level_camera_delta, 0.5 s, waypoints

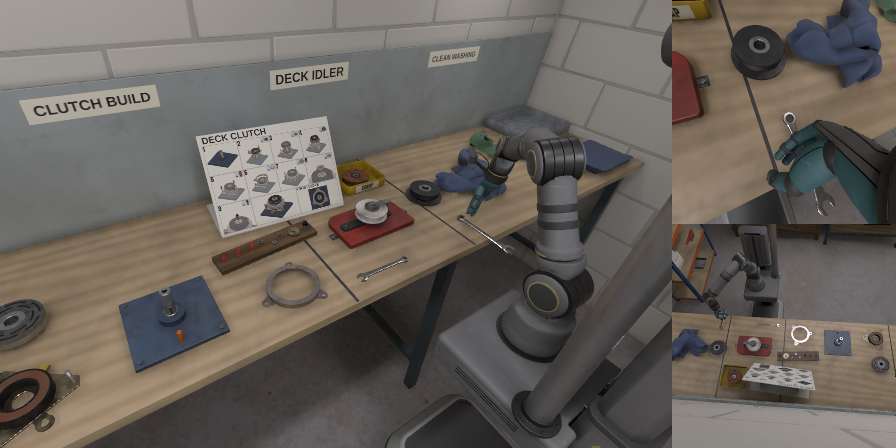R 446 642 935, -43 77 -48, 33 62 71, 16, tips 13 26 103, 18 53 104, 3 56 105. Base. Camera 735, 3 61 79, 100 -5 0

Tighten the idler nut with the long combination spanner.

R648522477455551523509t499494501i500506501m500502501 B500500500
